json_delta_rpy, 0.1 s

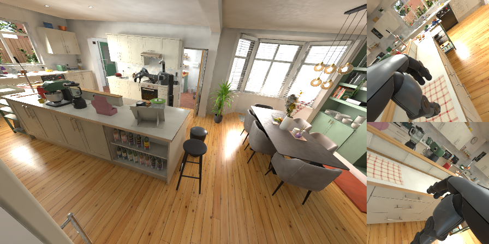R 567 -207 1263, 20 9 -98, 89 40 22, 96, tips 16 -13 122, 29 106 123, 6 107 124, -18 107 121. L 565 210 1263, 20 -9 -98, -88 42 -22, 50, tips 17 -14 124, 27 -80 124, 6 -80 124, -16 -80 121. Base. Camera 418 2743 1790, -28 -83 -48, -96 27 9

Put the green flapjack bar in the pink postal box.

{"base": {"forward": 15.5, "left": 0.4, "turn_left": 3.6}}
